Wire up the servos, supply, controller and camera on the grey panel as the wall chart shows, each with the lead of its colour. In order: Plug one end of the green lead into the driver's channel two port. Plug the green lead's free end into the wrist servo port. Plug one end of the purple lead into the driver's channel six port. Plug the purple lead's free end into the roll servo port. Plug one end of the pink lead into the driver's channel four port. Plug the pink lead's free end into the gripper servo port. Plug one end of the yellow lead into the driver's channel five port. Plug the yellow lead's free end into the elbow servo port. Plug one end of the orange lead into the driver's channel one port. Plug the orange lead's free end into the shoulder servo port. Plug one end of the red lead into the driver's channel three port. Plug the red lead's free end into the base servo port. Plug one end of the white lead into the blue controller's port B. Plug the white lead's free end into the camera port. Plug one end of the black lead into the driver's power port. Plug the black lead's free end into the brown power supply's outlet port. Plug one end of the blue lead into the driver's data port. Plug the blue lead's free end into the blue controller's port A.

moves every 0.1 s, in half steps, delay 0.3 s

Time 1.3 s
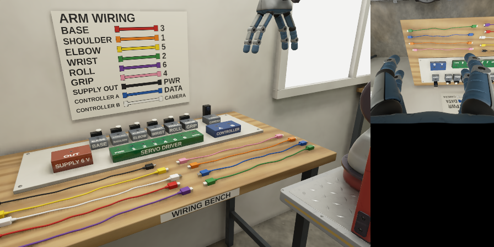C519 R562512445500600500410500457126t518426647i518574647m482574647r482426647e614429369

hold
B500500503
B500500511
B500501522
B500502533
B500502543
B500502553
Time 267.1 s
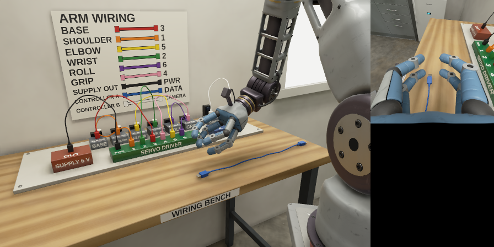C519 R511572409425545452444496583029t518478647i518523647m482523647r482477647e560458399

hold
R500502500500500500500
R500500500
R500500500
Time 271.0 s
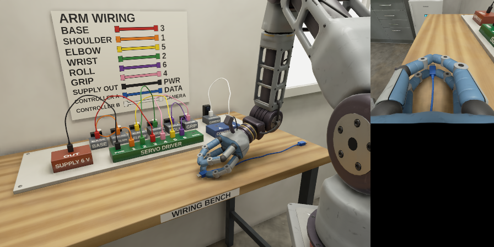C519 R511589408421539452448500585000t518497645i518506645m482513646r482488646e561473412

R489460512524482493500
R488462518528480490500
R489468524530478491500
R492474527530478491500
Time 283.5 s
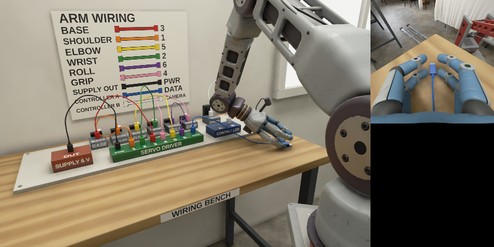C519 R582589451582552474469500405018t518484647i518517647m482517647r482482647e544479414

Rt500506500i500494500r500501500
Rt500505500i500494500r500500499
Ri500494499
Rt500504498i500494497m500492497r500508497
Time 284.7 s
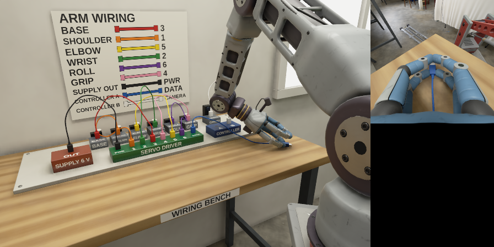C519 R582589451582552474469500405000t518497645i518506645m482513646r482488646e544479414

R485452494515510518500
R483450493519514520500
R482454490520516522500
R483458489522516526500
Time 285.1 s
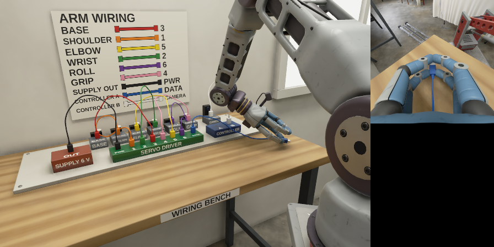C519 R581584451578557474466503406000t518497645i518506645m482513646r482488646e545473410

R483464486522516526500
R484470484522516526500
R485476482522516526500
R486478481522518526500
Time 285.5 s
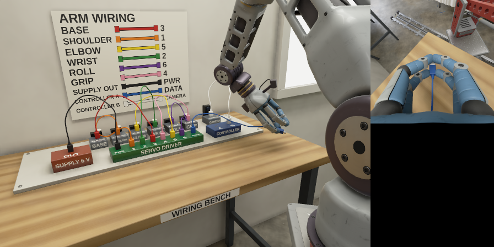C519 R577575449565572476455510411000t518497645i518506645m482513646r482488646e549461400

R483482481521518528500
R481486485521516528500
R480488487522516526500
R475490491522516526500
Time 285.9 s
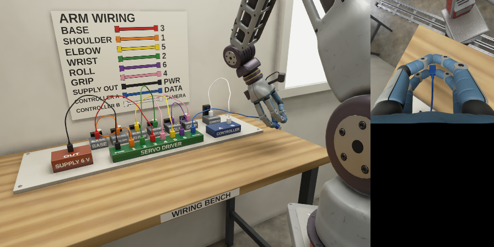C519 R573570446548586482443515419000t518497645i518506645m482513646r482488646e554450389

R469492494524516527500
R463494500524516527500
R456496505522516526500
R448500515521516528500
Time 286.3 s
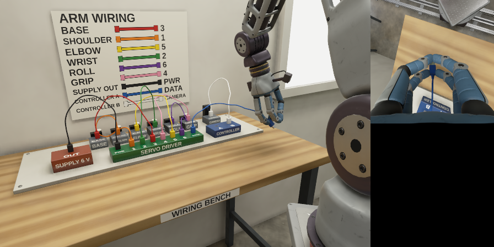C519 R568568444529595492431515429000t518497645i518506645m482513646r482488646e558443379

R440504522521516528500
R433508531522516526500
R425512541522516526500
R423516553522516526500
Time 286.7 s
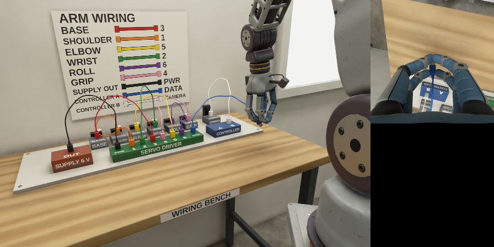C519 R558567445511599506421512440000t518497645i518506645m482513646r482488646e560440372

R426516564521514523500
R437518573515510518500
R451520576511506513500
R462522568507504508500
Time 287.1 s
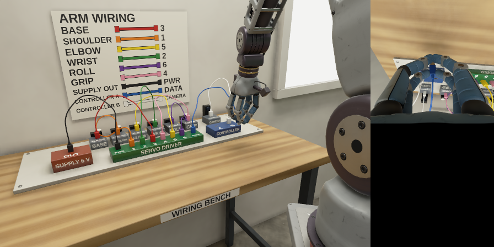C519 R543569454494597522413506451000t518497645i518506645m482513646r482488646e557441374

R473522554
R482520538
R489514524502500501500
R494508511
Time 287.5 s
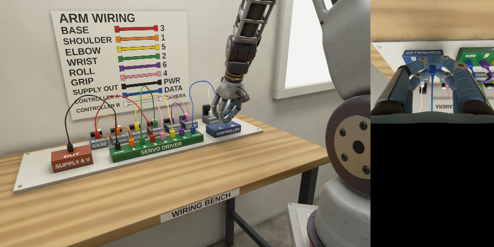C519 R532573469487594530410501457000t518497645i518506645m482513646r482488646e553447384

hold
hold
hold
hold
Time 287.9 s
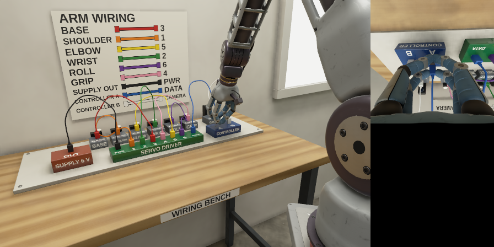C519 R529576475486594531410501457000t518497645i518506645m482513646r482488646e552450389

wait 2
R501504503499500502500
R501508503
R502510501
R501510498
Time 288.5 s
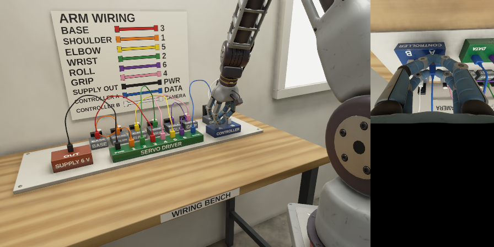C519 R529576475486594531410501457000t518497645i518506645m482513646r482488646e552451389

R500512500
R500512500498500499500
R499508497492500498500
R501508494487500495500
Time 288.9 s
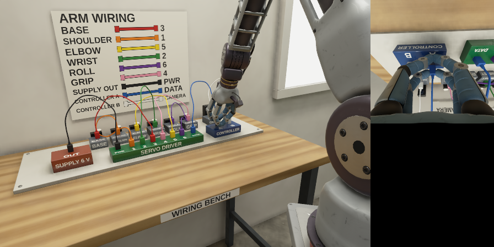C519 R529579475485594531410500457000t518497645i518506645m482513646r482488646e552451390

R504512493483500493500
R504514493482500490500
R503516495486500492500
R501516498
